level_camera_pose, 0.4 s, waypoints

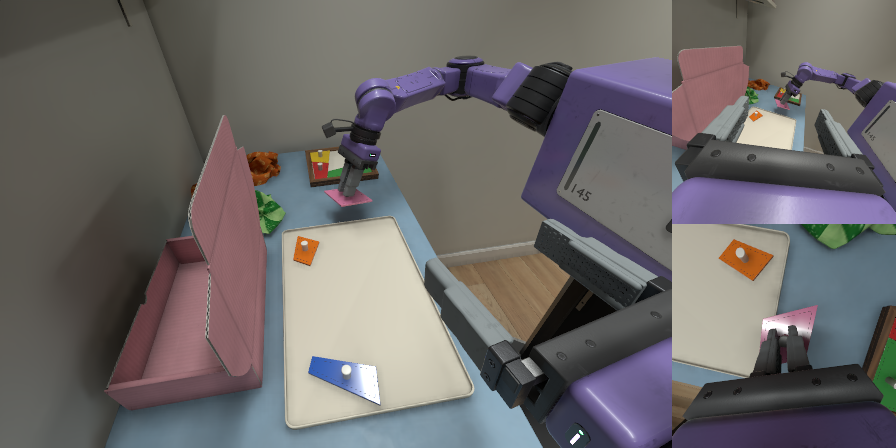R 3 425 634, -33 93 -19, -50 0 87, 14. L 116 182 163, -31 7 95, 95 -5 32, 94. Base. Camera 516, -4 65 76, 100 6 0
R501606408467593481450500587014 L529545291469507595595495532094 B500500500

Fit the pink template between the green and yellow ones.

R499605427462593499497500600000
